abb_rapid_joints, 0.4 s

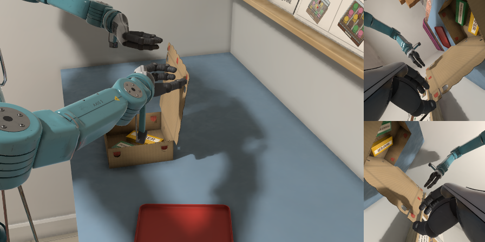R joints 64 63 -78 113 16 8 -29, 539 -139 1051, 93 33 -15, -33 94 6, 27, tips 15 26 124, 21 67 125, 4 68 125. L joints 70 57 -82 107 2 13 -13, 550 109 1052, 89 -42 -16, 42 91 -6, 27, tips 15 -26 124, 21 -68 125, 4 -68 125. Torso joints 327. Base. Camera 291 -1071 1475, 24 84 -48, 96 -27 0
T_ROB_R: MoveAbsJ [64.4,62.9,-78.0,113.4,16.2,7.6,-28.6], vmax, fine, tool0;
T_ROB_R: g_MoveTo 27.2;
T_ROB_R: Set_thumb [15.1,25.5,124.1];
T_ROB_R: Set_index [21.3,67.2,125.1];
T_ROB_R: Set_middle [4.1,68.2,125.1];
T_ROB_L: MoveAbsJ [69.6,57.4,-81.9,107.4,1.7,12.8,-12.8], vmax, fine, tool0;
T_ROB_L: g_MoveTo 27.3;
T_ROB_L: Set_thumb [15.3,-25.5,124.2];
T_ROB_L: Set_index [20.8,-67.8,125.3];
T_ROB_L: Set_middle [4.2,-67.9,125.3];
Set_torso [326.9];
Set_base [0.0,0.0,0.0];

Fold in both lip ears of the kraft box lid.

T_ROB_R: MoveAbsJ [73.2,57.2,-86.7,102.7,13.7,16.5,-23.3], vmax, fine, tool0;
T_ROB_R: g_MoveTo 27.1;
T_ROB_R: Set_thumb [15.3,25.2,124.1];
T_ROB_R: Set_index [21.3,67.4,125.1];
T_ROB_R: Set_middle [4.1,68.0,125.2];
T_ROB_L: MoveAbsJ [72.6,51.2,-84.1,95.8,0.5,22.5,-11.0], vmax, fine, tool0;
T_ROB_L: g_MoveTo 27.8;
T_ROB_L: Set_thumb [14.9,-25.7,124.6];
Set_base [0.0,0.1,0.0];
